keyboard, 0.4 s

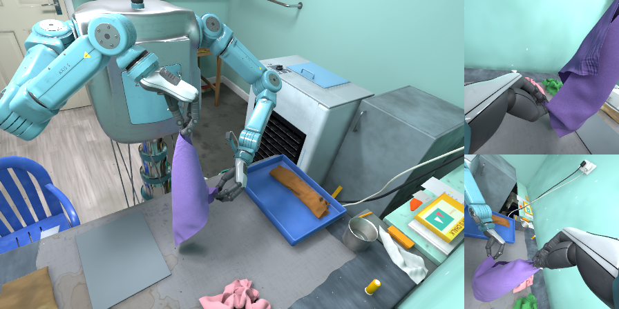R -77 340 494, 8 100 -5, 99 -9 -10, 0, tips 15 43 125, 23 50 125, 6 49 126. L 10 637 566, -74 54 -40, -47 0 88, 0, tips 16 -43 123, 22 -52 125, 5 -52 124. Base. Camera 814, 6 64 77, 100 -9 0

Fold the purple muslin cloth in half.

R> a31 f12 s13 i5 e14 l1 L> d4 r22 w7 i1 q2 l2
